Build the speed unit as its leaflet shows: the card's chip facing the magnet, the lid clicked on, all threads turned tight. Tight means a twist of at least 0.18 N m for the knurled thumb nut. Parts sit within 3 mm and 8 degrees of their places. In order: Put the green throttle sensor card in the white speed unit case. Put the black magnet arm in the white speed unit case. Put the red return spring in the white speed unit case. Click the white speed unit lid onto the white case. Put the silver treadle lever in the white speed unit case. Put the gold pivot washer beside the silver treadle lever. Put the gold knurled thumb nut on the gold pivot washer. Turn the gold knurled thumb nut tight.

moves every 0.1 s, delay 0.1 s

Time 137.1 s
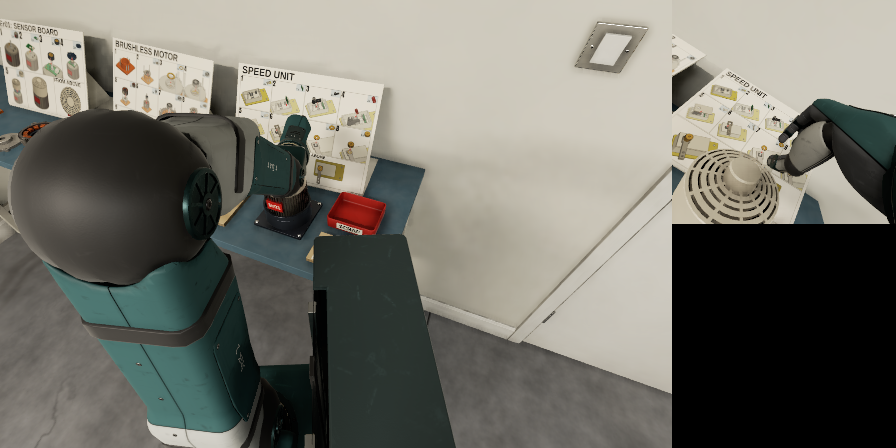C548 R479606410494577564524439576014t515527624i515567626m506544575e472531284 E408548

B500500571
B500500566
B500500559
B500500550
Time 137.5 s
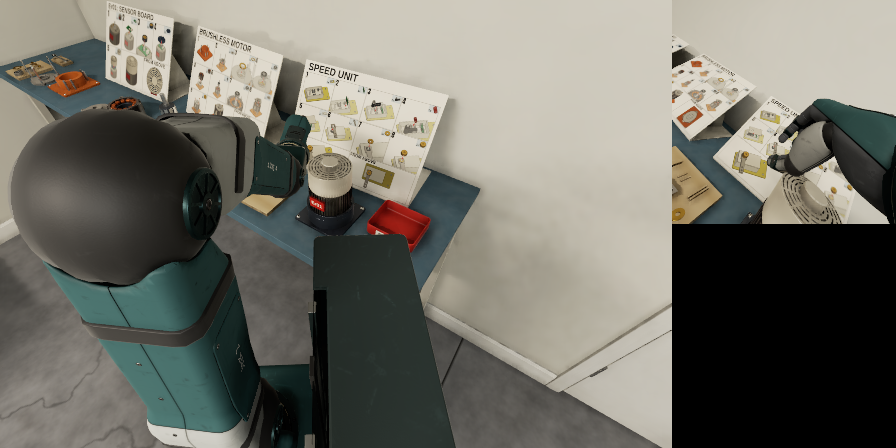C548 R479606410495577564524439576014t515527624i515567626m506544575e472531284 E408548

R500499500 B500500539
B500500528
R501500500 B500500516
hold
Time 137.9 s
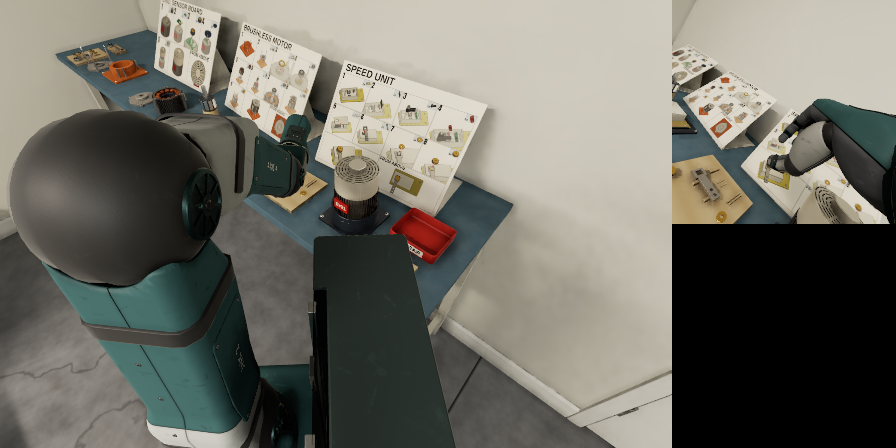C548 R479606410495577564524439576014t515527624i515567626m506544575e471531284 E408548

hold
R500500500
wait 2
R499504502499501502500
R499510505497501505500
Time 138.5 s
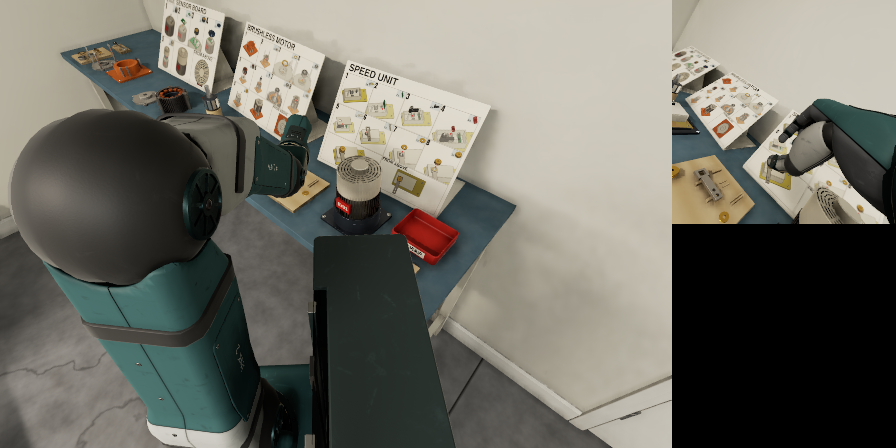C548 R479606410495577564524439576014t515527624i515567626m506544575e471531284 E408548

R498518510495502510500
R498525513493504513500
R497529514492505515500
R497529514492505515500
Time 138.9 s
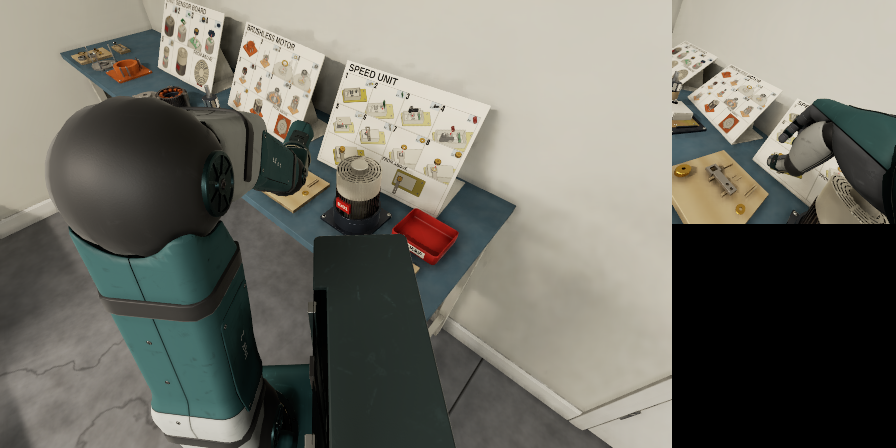C548 R478614413486580558534448579014t515527624i515567626m506544575e472532291 E408548

R497529514492506515500
R496530514491506515500
R496530515491506514500
R497530515491507514500
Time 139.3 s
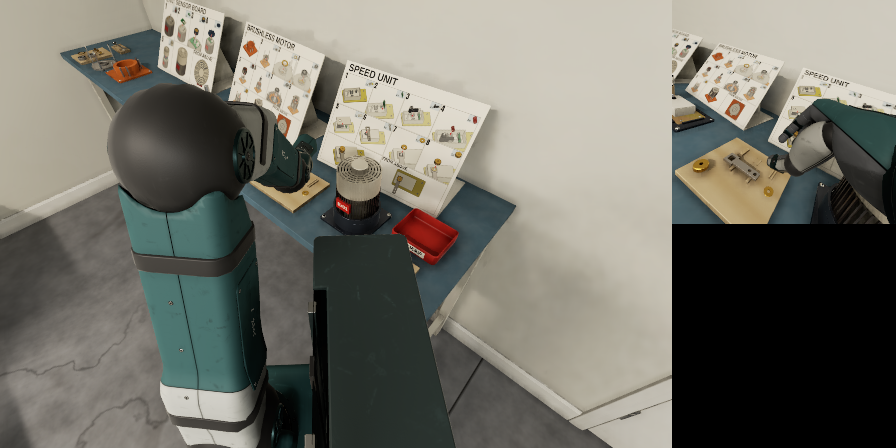C548 R476626419472582550550468580014t515527624i515567626m506544575e473536303 E408548

R497529514492507513500
R497526512493507512500
R499519508494506509500
R500512505496504505500
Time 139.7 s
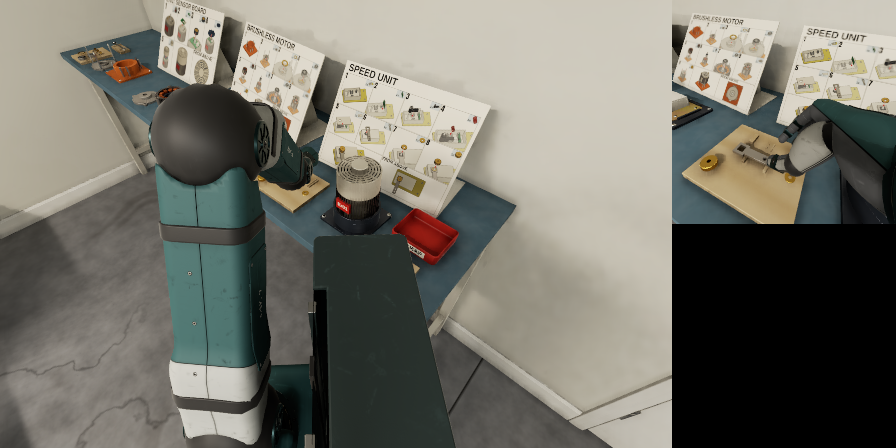C548 R474639425461581543563489577014t515527624i515567626m506544575e473541314 E408548

hold
R501501501
R501500500500500500500
hold
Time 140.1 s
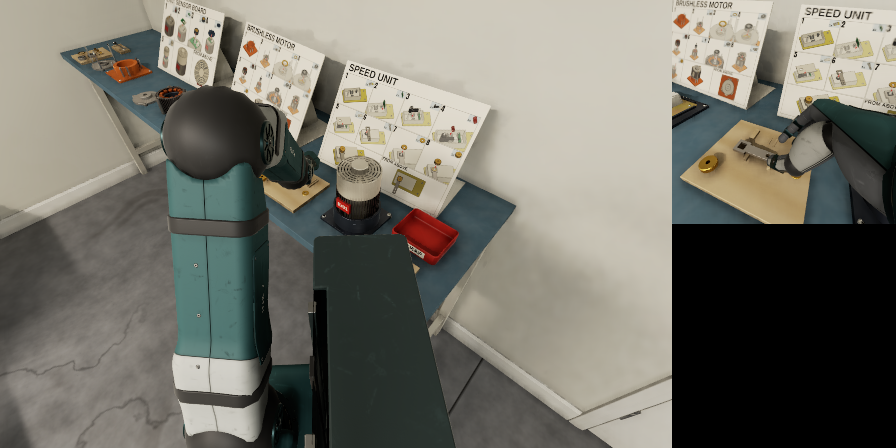C548 R474642426458581541566495575014t515527624i515567626m506544575e474543317 E408548

R499501500
R495506505501500501500
R491513510501500502500
R489517513501500502500
R488518512501500502500
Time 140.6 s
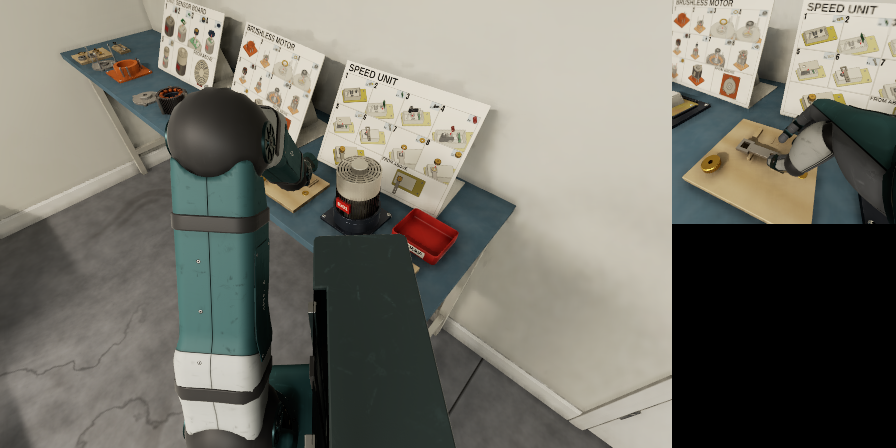C548 R472645428457580542566496575014t515527624i515567626m506544575e473545320 E408548

R491515508500500502500
R495511505
hold
R500502500
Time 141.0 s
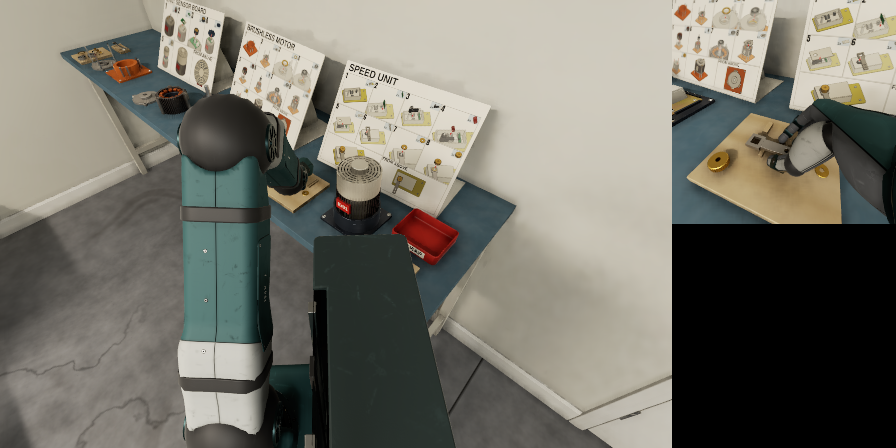C548 R468651432455579542566497576014t515527624i515567626m506544575e472549326 E408548

R499502500t500505500i501494500
hold
Ri500494500
Rt500505500i500495500
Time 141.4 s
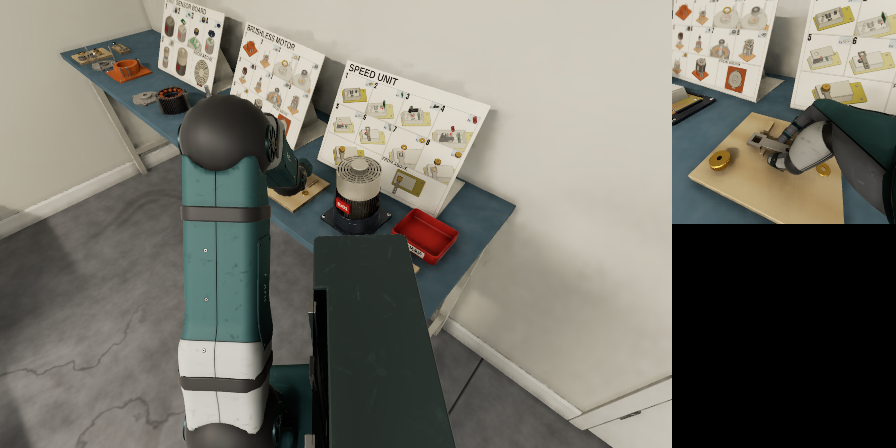C548 R468651432455579542565497576009t516529625i516563626m506544575e472549326 E408548

Rt499505500
Rt500504499i501495499
R501502501t500511496i502489496m500500497
R502502501t500514495i502486495
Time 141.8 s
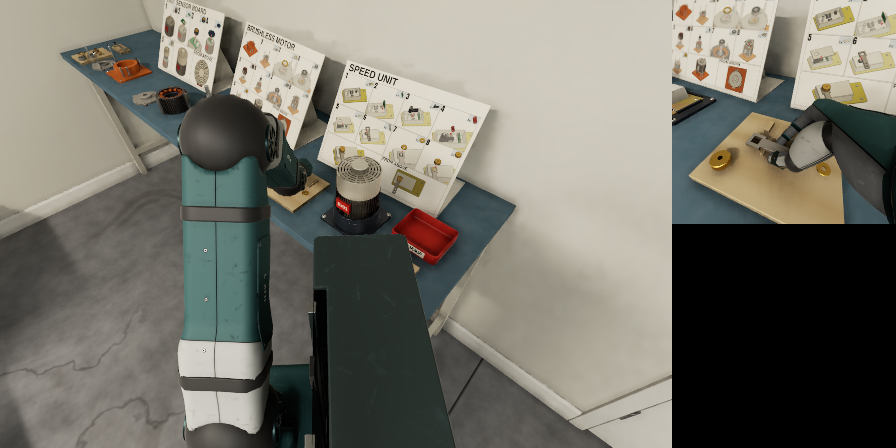C548 R467651432455579542565498576005t516531625i516559626m506544575e472549326 E408548

Ri501488496m500500497
Rt501519494i503484494m500500497
Rt501523492i504481492m500500497
Rt501522492m500500497
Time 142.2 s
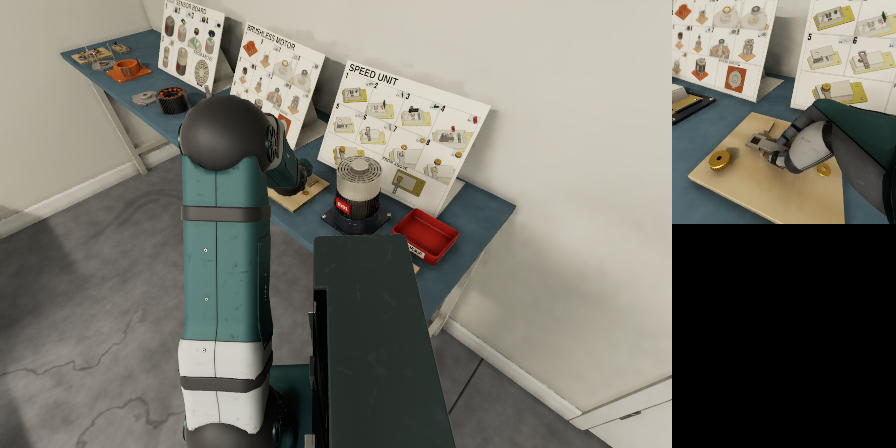C548 R468652432455579542565497576004t516532624i517557625m506544571e472549326 E408548

R501498500t501520493i501482492m500500497
R501495500t501519494m500500497
R501486500t504515496i497486494m500500497
R501478499t505509498i498492497m500500497
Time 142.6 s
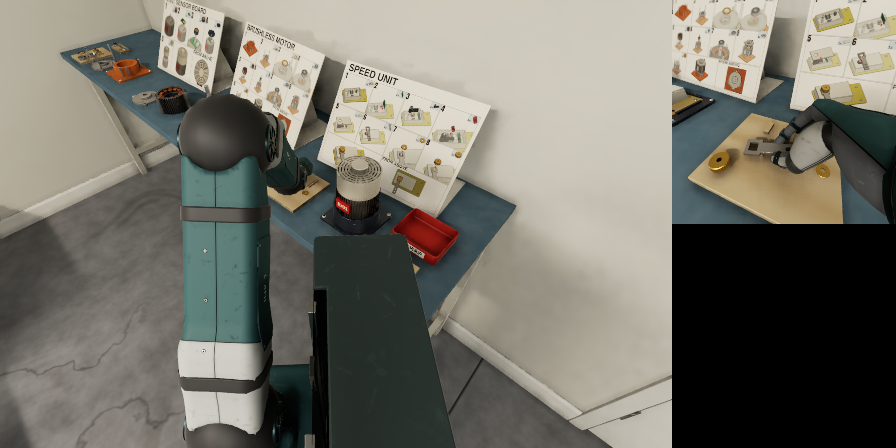C548 R468650432455579542566498576003t513533624i518557625m506544567e472549326 E408548

R502473493500500499500t506507498i499494498m500500497
R503475483499499498500t504508498m500501498
R506481469497499497500t502509498i501492498m500501498
R509488460496499496500t500511497i501491497
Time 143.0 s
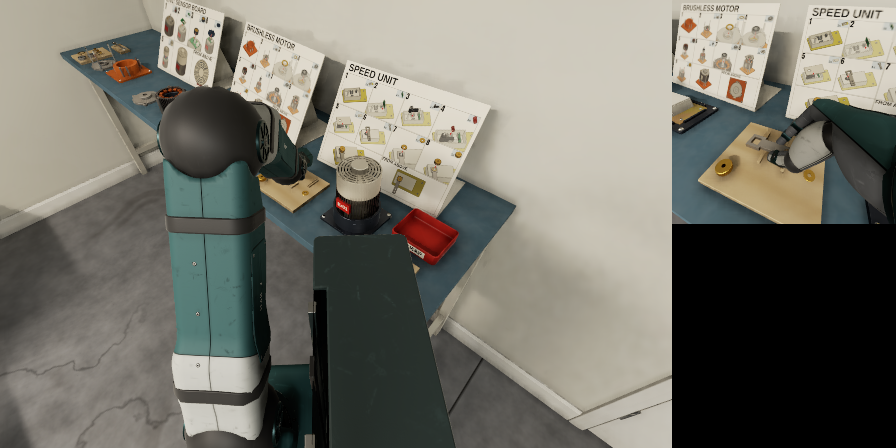C548 R469640427456580541565497576004t517532624i516558626m506544564e472543318 E408548

R509493461496499497500t500512497i501489496
R507496469496499497500
R504499482t501511497i502489496
R502500493i502490497
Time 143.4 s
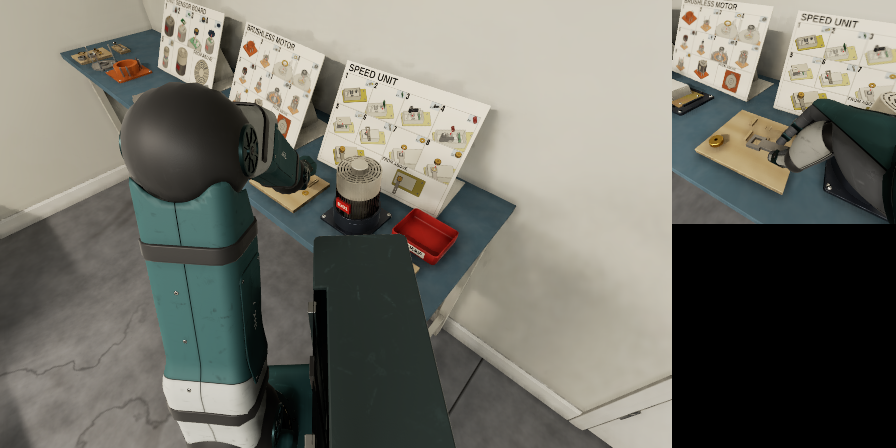C548 R473637412460584536564498577004t517532625i516558626m506545563e473536305 E408548

hold
hold
Rt501509497i501490497
Ri501491497
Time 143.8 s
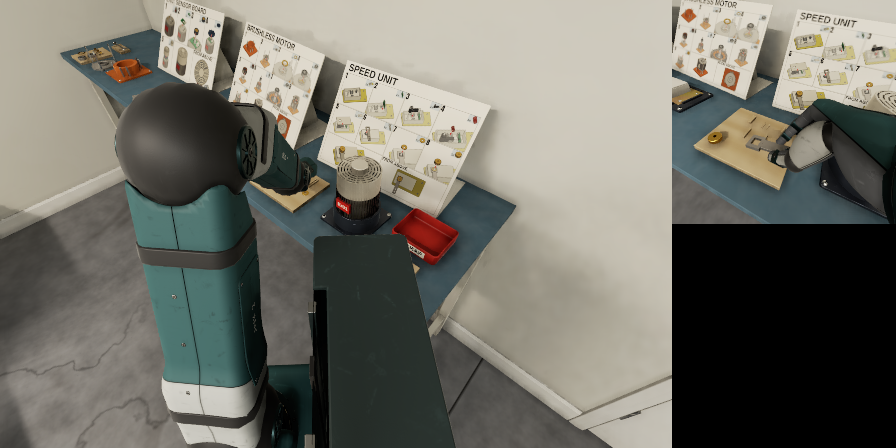C548 R473637411460584536564498577004t517532625i516559626m506545563e473536304 E408548

Rt501508498
hold
Rt501510497i502489496
Rt501511497 B503500498
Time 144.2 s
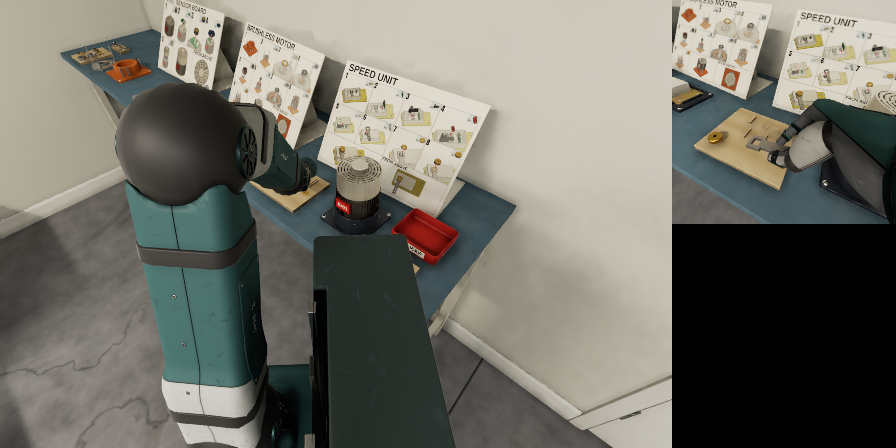C548 R473637411460584536564498577004t517532625i516558626m506545563e473536304 E408548

B507500496
Rt501512496 B512500493
Rt501513496i502489496 B515500490
Ri502488496 B518500487
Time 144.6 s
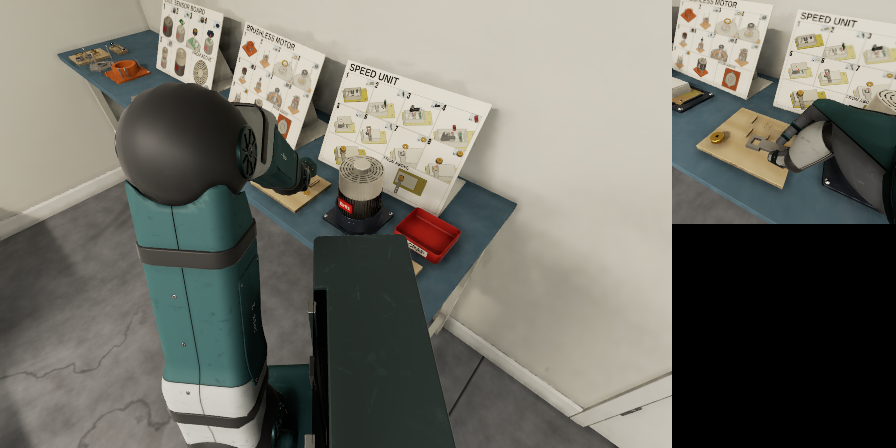C548 R473637411460584536564498577004t517532624i516558625m506545563e473536304 E408548

Rt501513496i502486495 B522500484
Rt501514496 B526500482
B530499480
R501500500 B533499477
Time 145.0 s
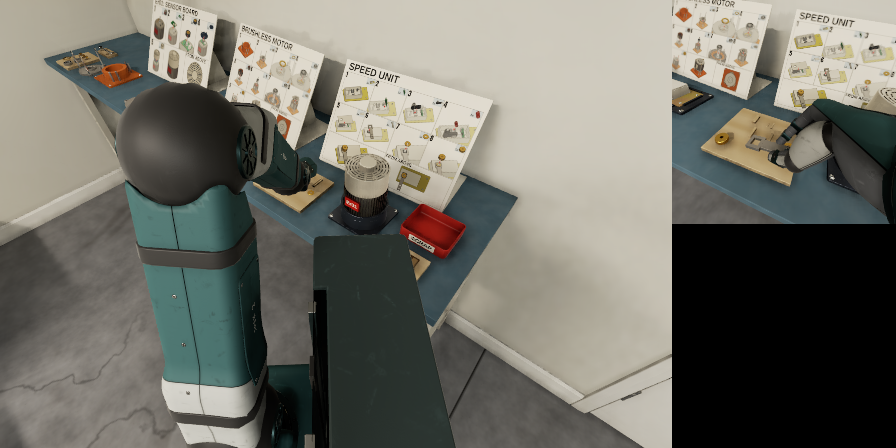C548 R473637411460584536564498577004t517533624i516558626m506545563e474536304 E408548

B536499476
B539499474
Rt501512496i502487495 B543499472
B546499470
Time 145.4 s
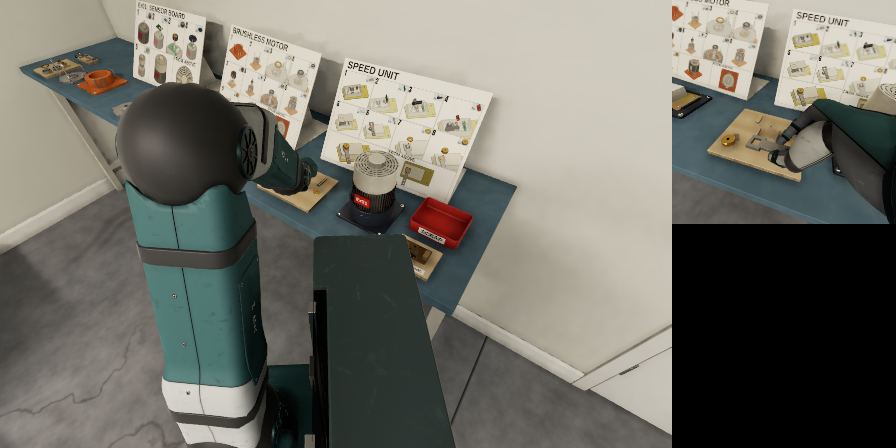C548 R473637411460584536564498577004t517533624i516558626m506545563e475536304 E408548

Ri502488496 B549498467
Rt501513496i501487496 B551498464
Rt501516495i501485494 B555498464
B557498463
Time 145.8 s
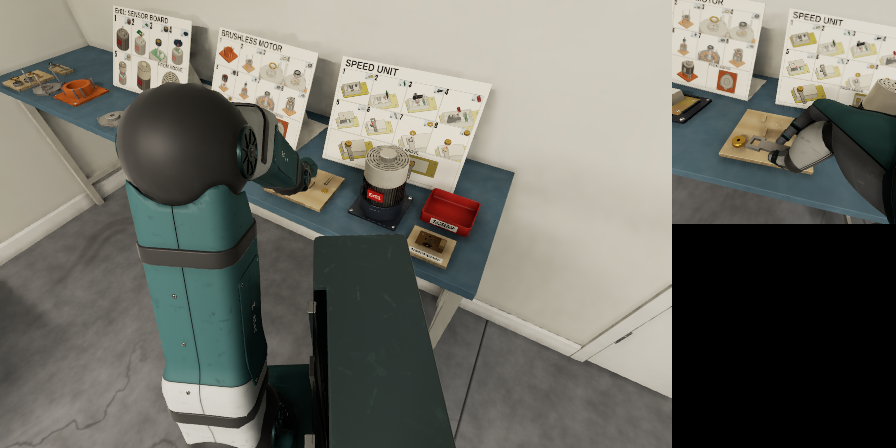C548 R473637411460584536564498577004t517532624i516558626m506545563e475536304 E408548

R500499499500501500500t501514496i502486495 B559498460
Ri502487495 B562497459
R500500500500500500500 B565497457
B566497457
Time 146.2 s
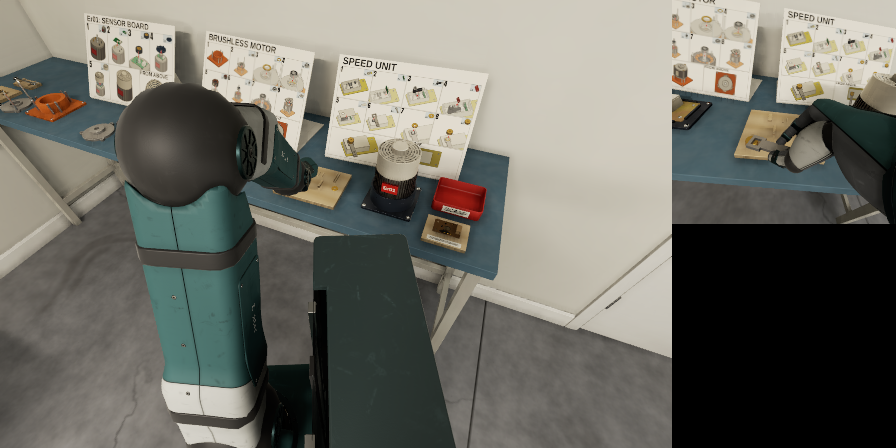C548 R473637411460584536564498577004t517532624i516558625m506545563e476536304 E408548

B567497456
B569497454
B572497453
B573497452
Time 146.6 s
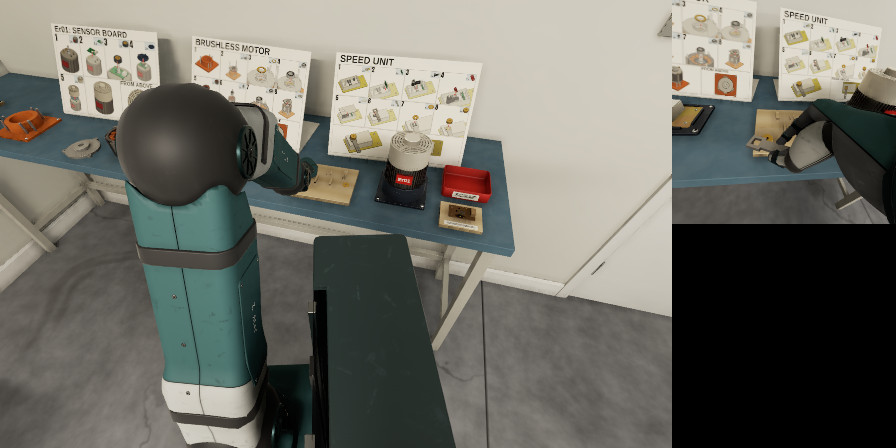C548 R473637411460584536564498577004t517532624i516558625m506545563e476536304 E408548

B573496450
B574496449
B576496451
B577496451
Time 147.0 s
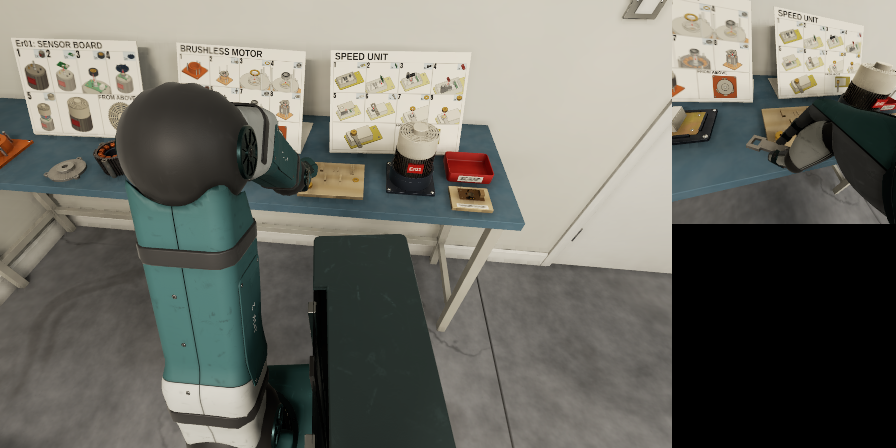C548 R473637411460584536564498577004t517532624i516558625m506545563e476536304 E408548

B577496449
B576496450
B577496449
B577496449
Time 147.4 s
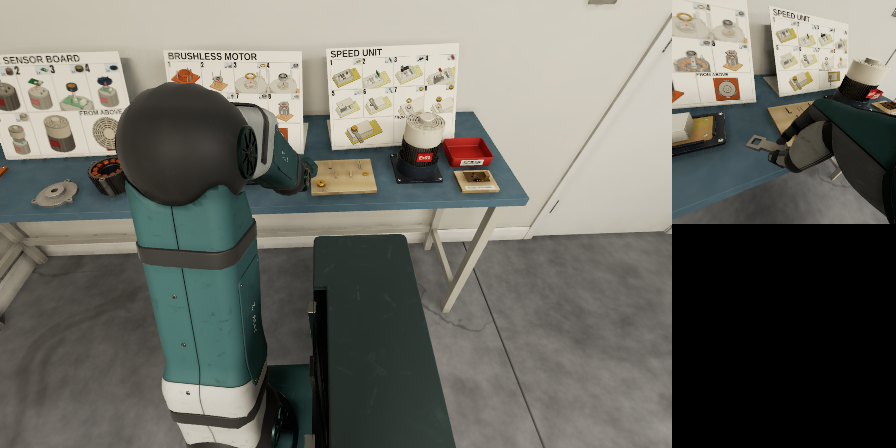C548 R473637411460584536564498577004t517532624i516558625m506545563e476536304 E408548

B577496449
B576496450
B575496451
B574496451
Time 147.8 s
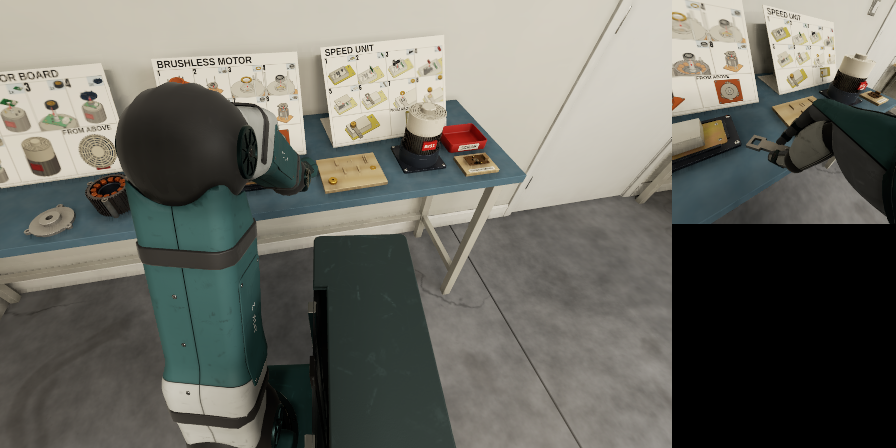C548 R474637411460584536564498577004t517532624i516558625m506545563e476536304 E408548

B573496452
B572496454
B571497455
B569497456
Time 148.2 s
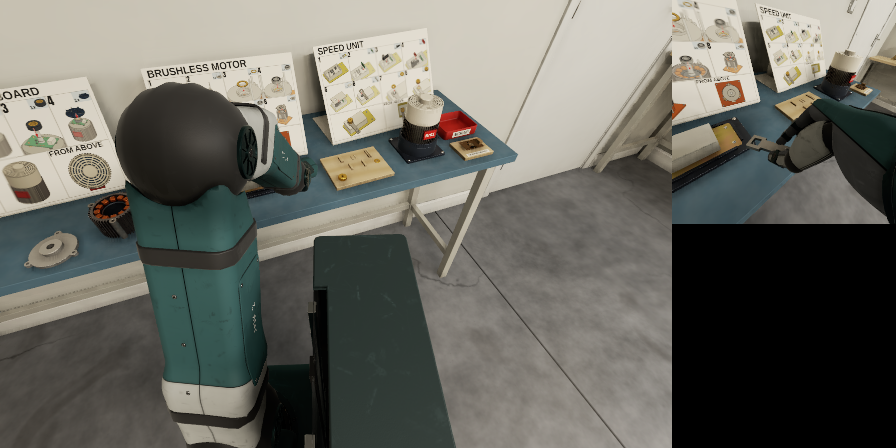C548 R473637411460584536564498577004t517532624i516558625m506545563e476536304 E408548

B567497456
B565497457
B563497460
B561498462
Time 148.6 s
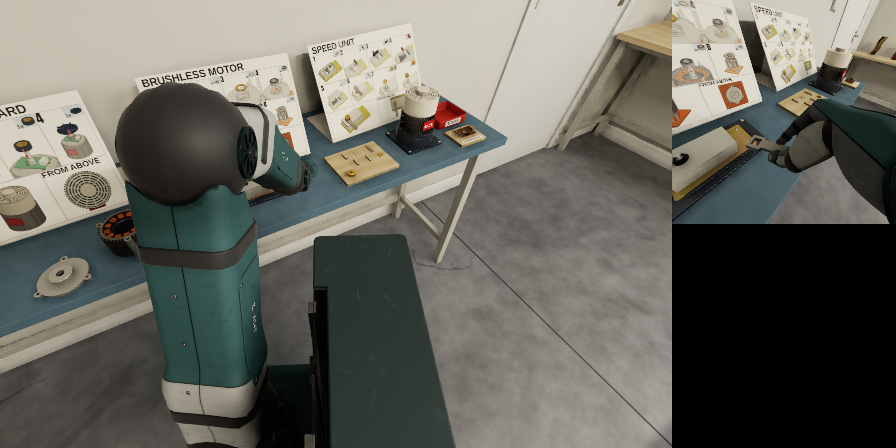C548 R474637411460584536564498577004t517532624i516558625m506545563e476536304 E408548

B559498463
B557498464
B554498465
B551498468
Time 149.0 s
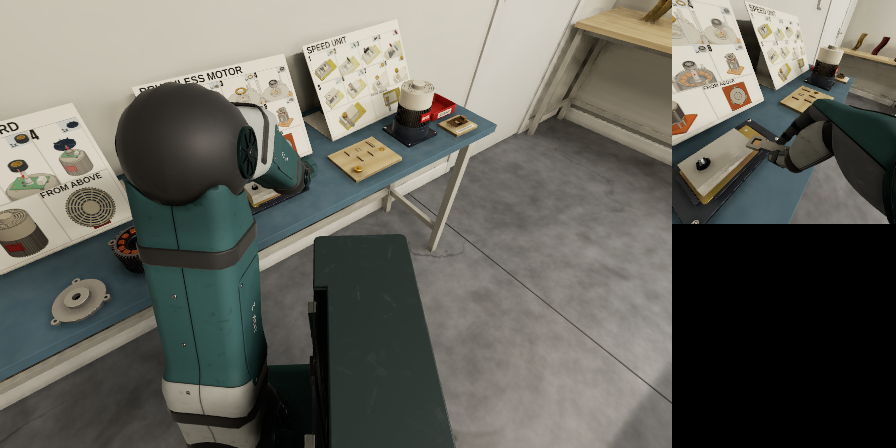C548 R474637411460584536564498577004t517532624i516558625m506545563e475536304 E408548

B548499470
B545499473
Rt500514496 B541499473
B538499475
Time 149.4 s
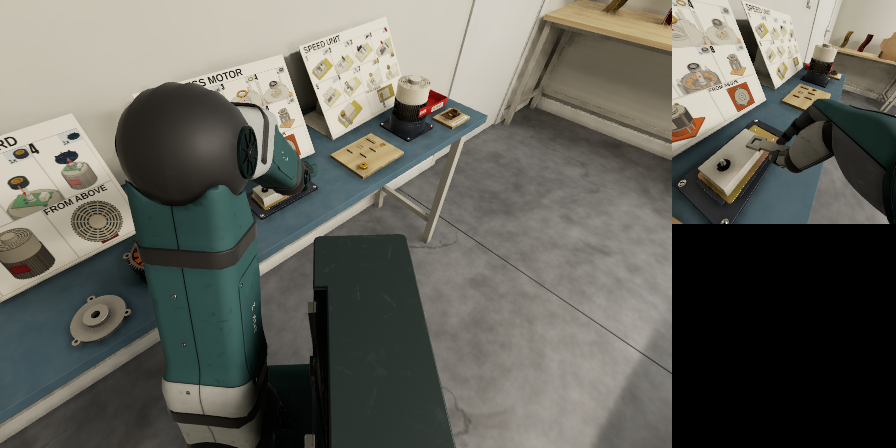C548 R474637411460584536564498577004t517532624i516558625m506545563e475536304 E408548

B535499478
B532499480
B529499483
R499500500t501513496 B525500486
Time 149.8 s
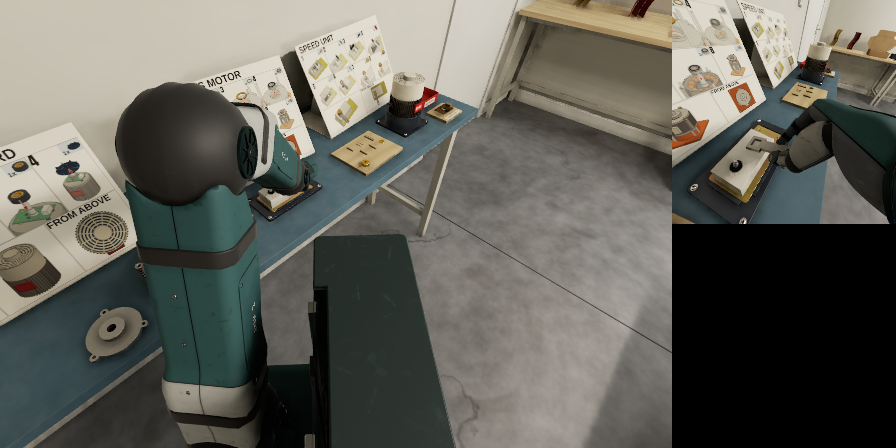C548 R474637411460584536564498577004t515532624i516558625m506545563e474536304 E408548

Ri502488496 B521500488
Rt501512496 B518500489
B514500490
B510500493
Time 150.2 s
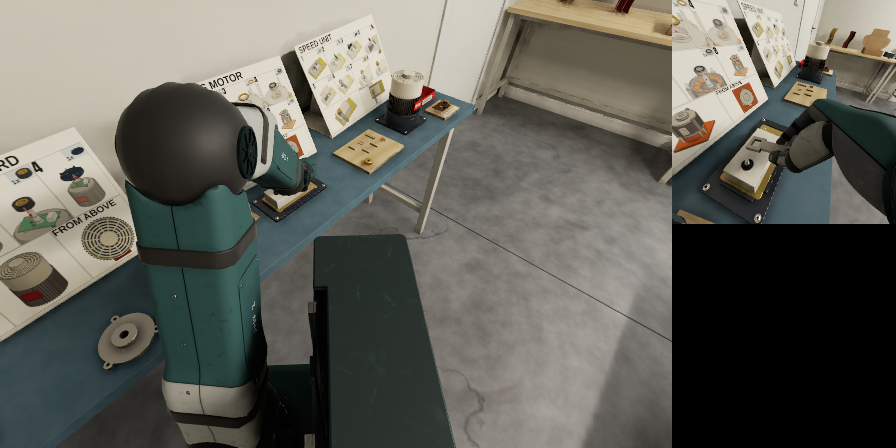C548 R473637411460584536564498577004t515532624i516558625m506545563e473536304 E408548

R501499500 B506500494
Rt502514496i503486495
hold
Ri502485495
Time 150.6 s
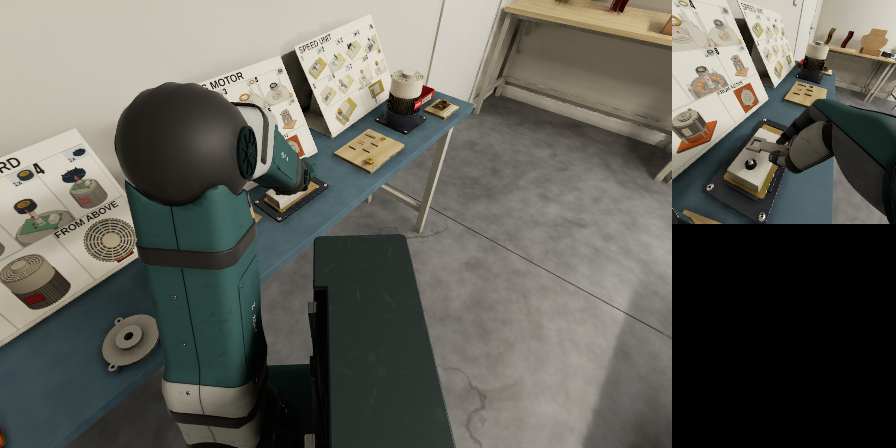C548 R473637411460584536564498577004t515533624i517558626m506545563e473536304 E408548

hold
Ri501486495
Rt502513496i502487495
Rt502511497i502489496
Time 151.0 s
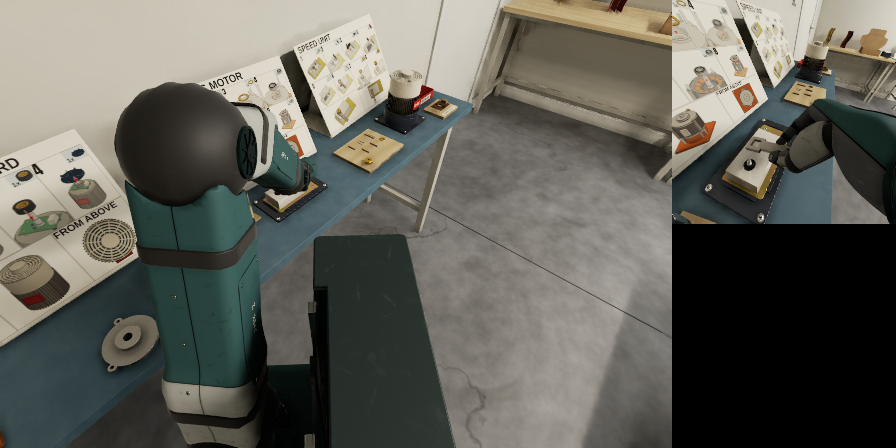C548 R473637411460584536564498577004t515533624i516558626m506545562e473536304 E408548

Rt502510497
hold
Rt501511497
R499500499
R494500496500499500500t501512497i502488496
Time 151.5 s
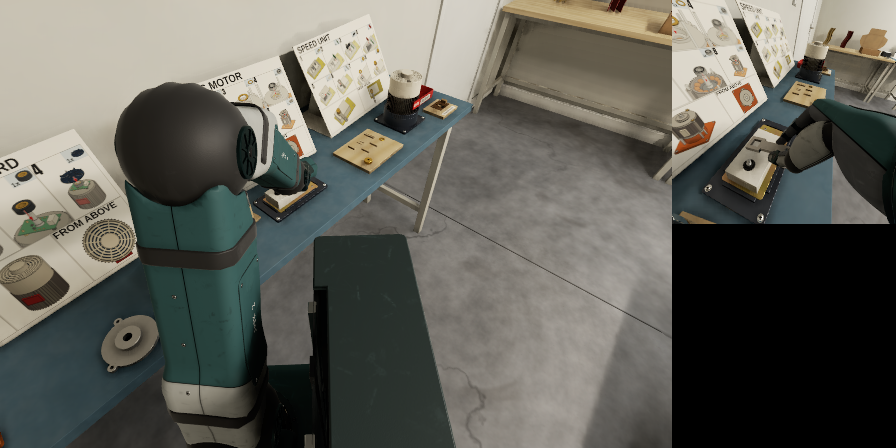C548 R473637411460584536564498577004t516532624i516558626m506545562e473536304 E408548

R487499492501497500500
R479499487502496500500
R475499484502495500500
R480499488501496500500t501511497i501490496
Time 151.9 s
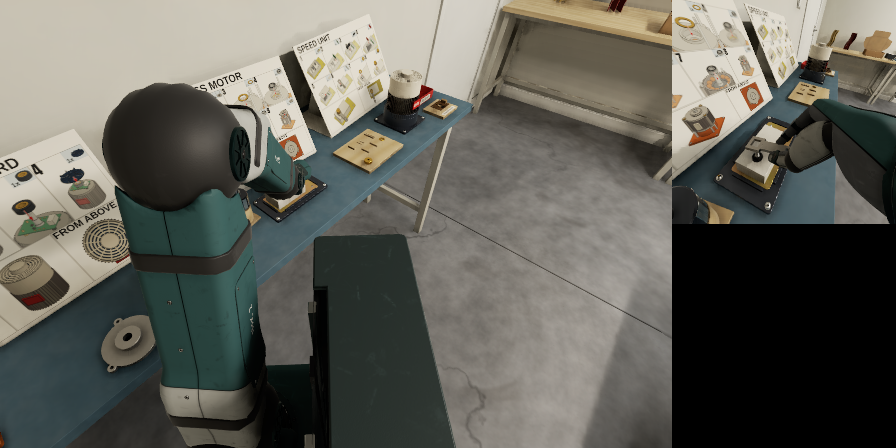C548 R468637408458584536561497579004t516532625i516558626m506545562e471535301 E408548

R488500494t501510497i501490497
R495500498500499500500t501509497i501491497
Rt502510497i502490497
hold
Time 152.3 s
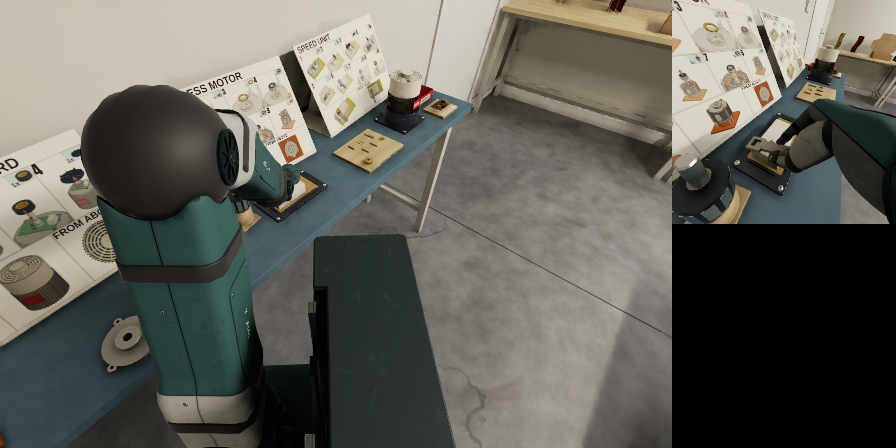C548 R463637404457583535558496581004t516532624i516558626m506545562e470534299 E408548

R499500500i502489496
Rt501511497
Ri501488496
Rt501513496i502487495 B497500497
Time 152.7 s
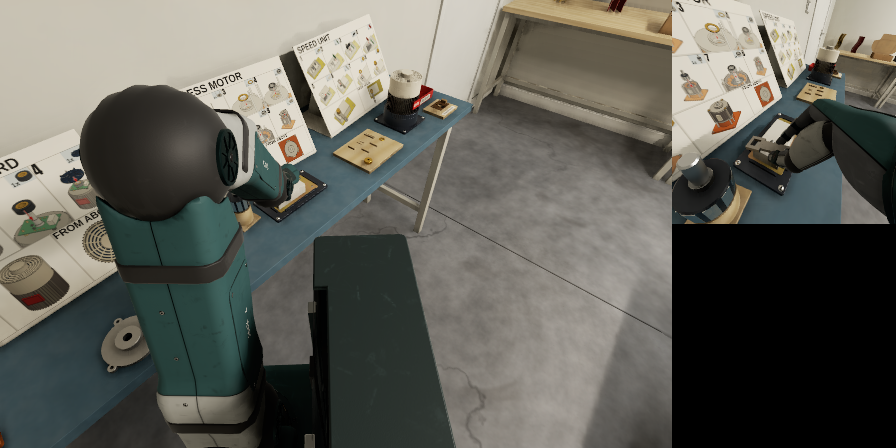C548 R462637404457583535558496581004t516532624i516558626m506545562e470534299 E408548

B485500487
B469501473
R504500500t502514496i502486495 B456502460
Rt502515495 B451502456
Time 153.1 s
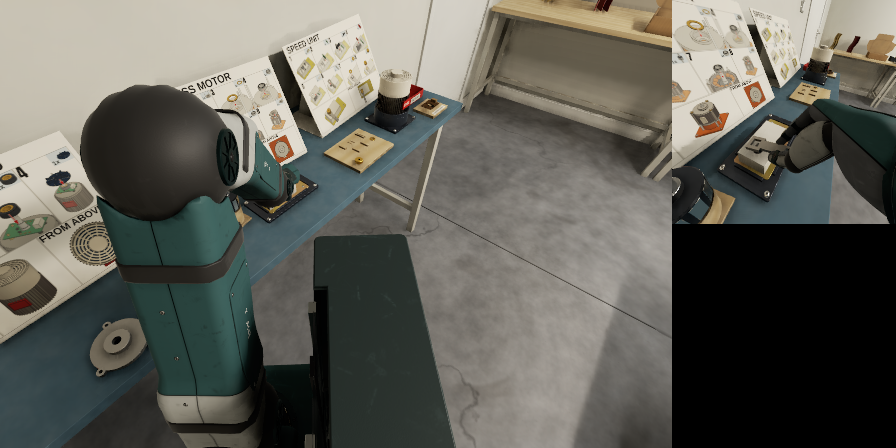C548 R463637404457584535558496581004t516532624i516558625m506545562e471534299 E408548

B453502459
B463501467
B478501481
R497499500
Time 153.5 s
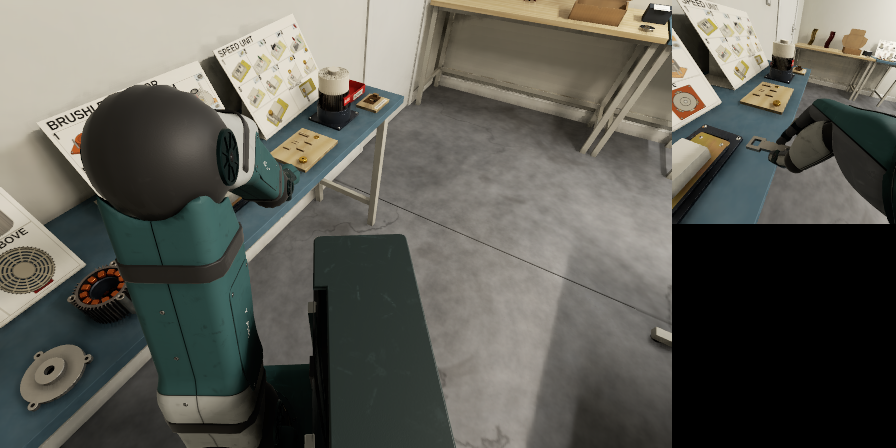C548 R462637404457583535558496581004t516533624i516558625m506545562e469534299 E408548

hold
Rt501513496
hold
hold
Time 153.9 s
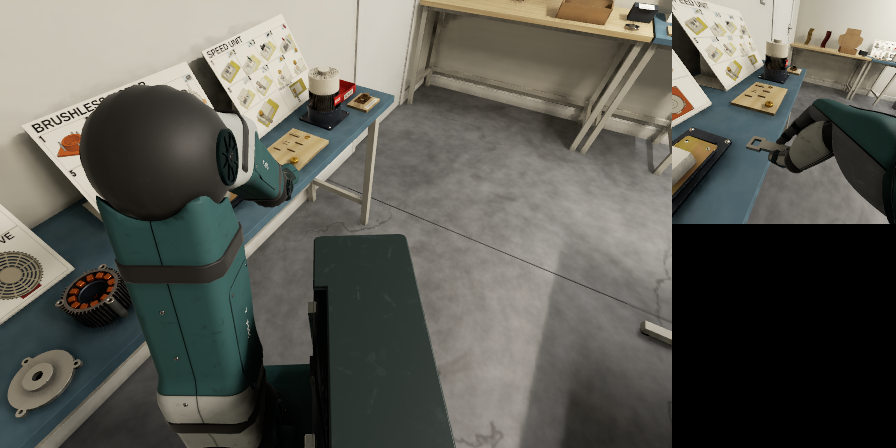C548 R463637405457583535558496581004t516533624i516558625m506545562e470534299 E408548

hold
R492500499501500502500 B500500500
R482500497503499504500
R468501494506498506500
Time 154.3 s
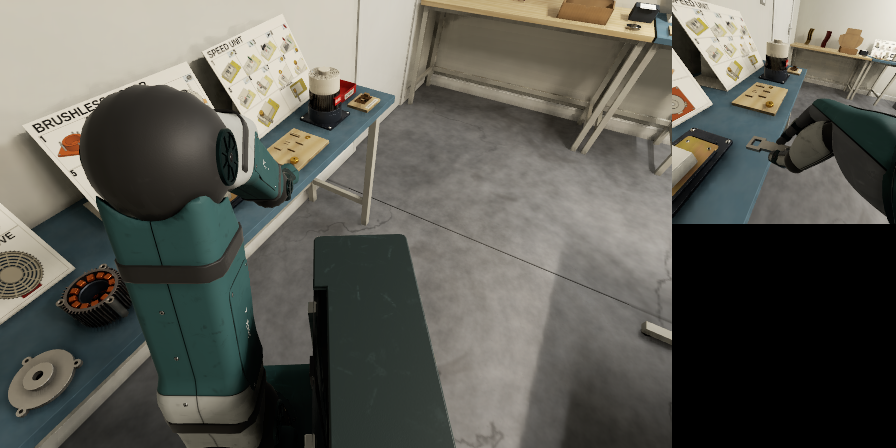C548 R461637404456583535558496581004t516533624i516558625m506545562e470534299 E408548

R458502493507497509500
R451502492508496511500
R448502492508496512500
R447503491507495513500
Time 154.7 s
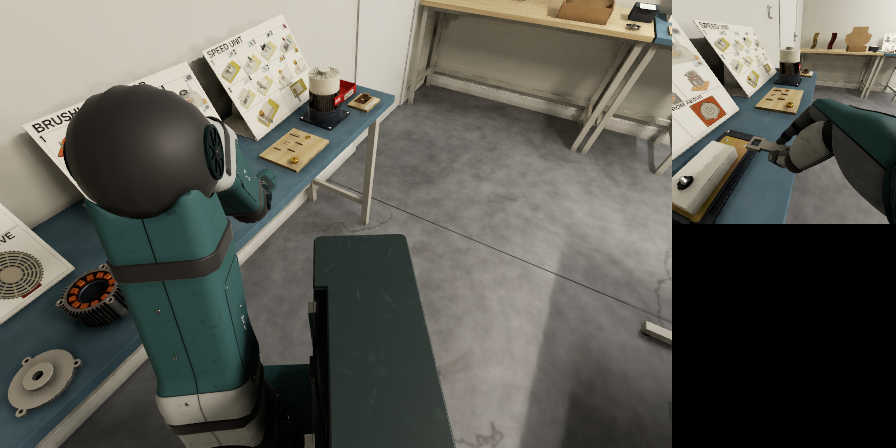C548 R445637402445573541555495583004t516533624i516558625m506545562e467534300 E408548

R448503492507495513500
R457502493505496511500
R468501495503497509500
R482500497502498505500
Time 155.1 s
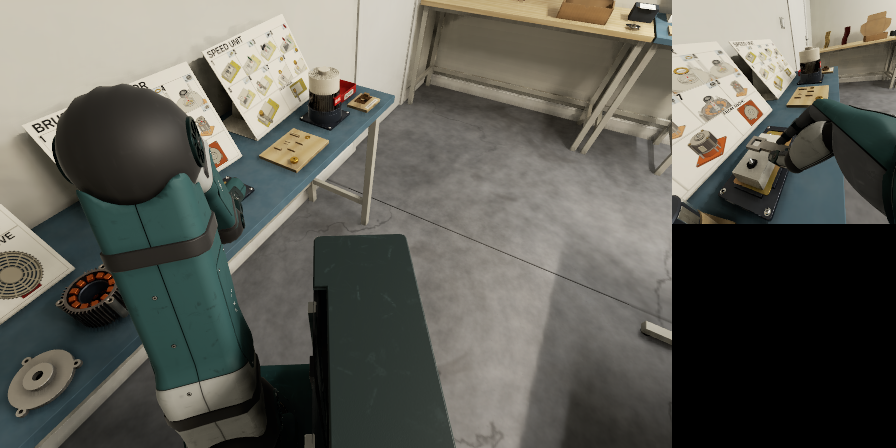C548 R425638399431559543551496586004t516533624i516558625m506545562e461537305 E408548

R492500499
R497500499
hold
hold
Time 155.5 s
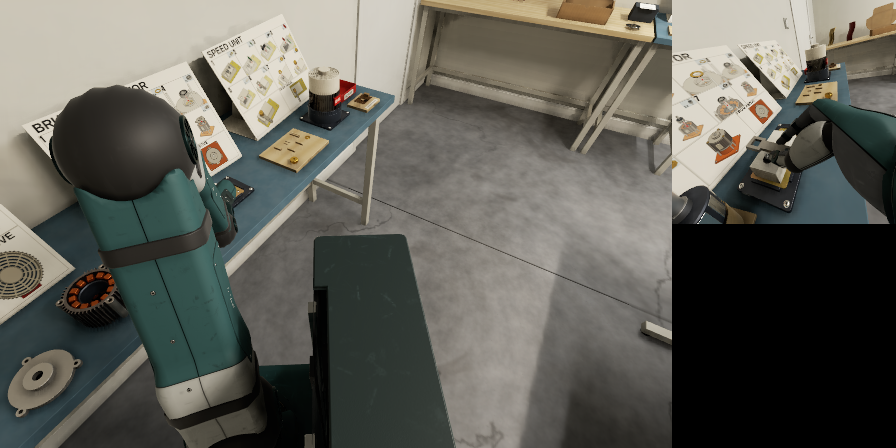C548 R420638398428555543549497587004t516533624i516558625m506545562e459538306 E408548

hold
R504500502502501502500
R508501505504503505500
R514502509506506509500
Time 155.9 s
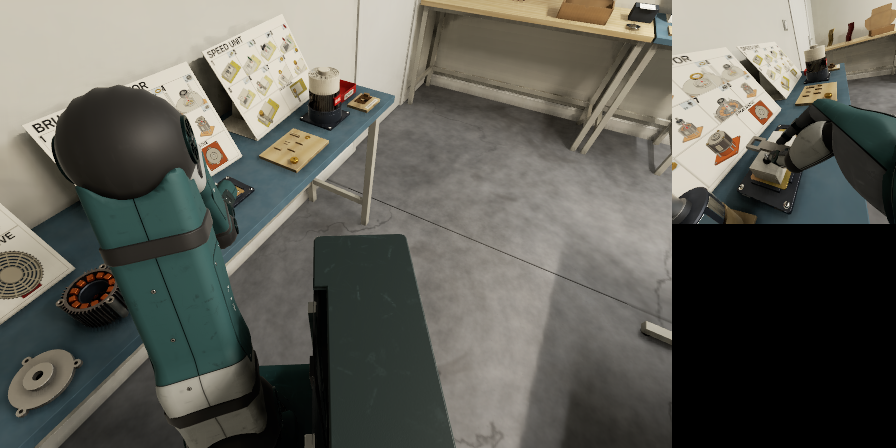C548 R421638399428552545550496586004t516533624i516558625m506545562e459538307 E408548

R519502512508508512500
R520503513509508513500
R519503512509507512500
R514502509507505509500
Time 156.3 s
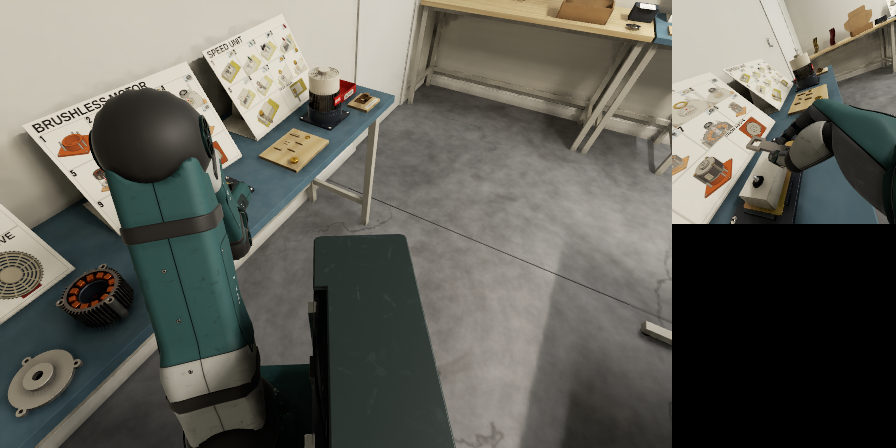C548 R428638404426534557560496580004t516533624i516558625m506545562e459542315 E408548

R509501505504503505500t501511497i502487496
R505500502502501502500t501507498i502491497
Rt500505499i501493498m500500501
hold
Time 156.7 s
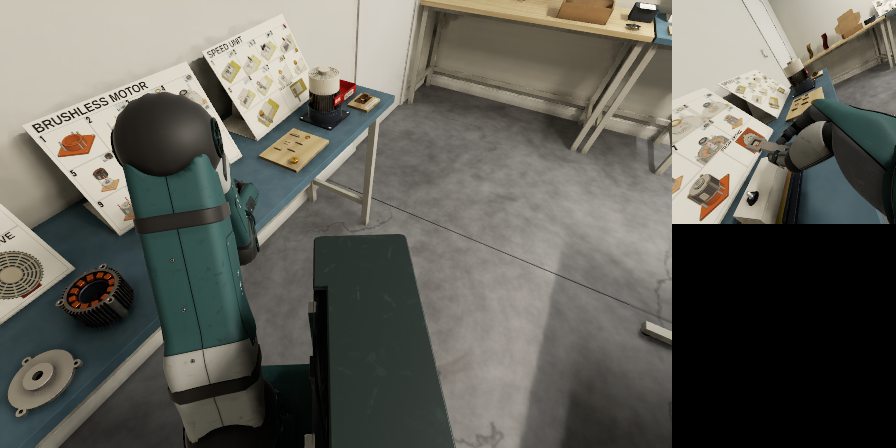C548 R431638406426526562563496577004t516532624i516558626m506545562e459546321 E408548

R500501500500500500500t501506499i501494498m500500502
B500500501
R500500500m500500502 B500500510
Ri500495498 B500500526
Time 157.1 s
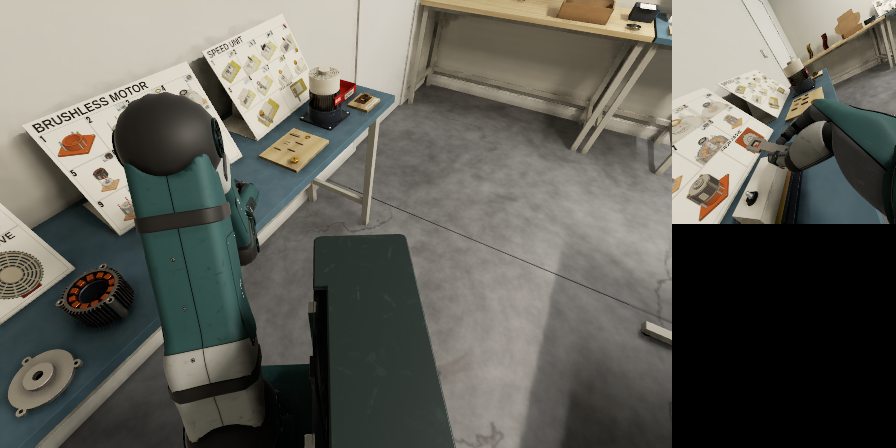C548 R431638406426526562563496577005t516531625i516558626m506545564e459546321 E408548

Rt501506498 B500500538
R499500499m500499501 B500500537
Rt501507498i501492498 B500500523
R500499500t501511497i502489496m500500499 B495500510
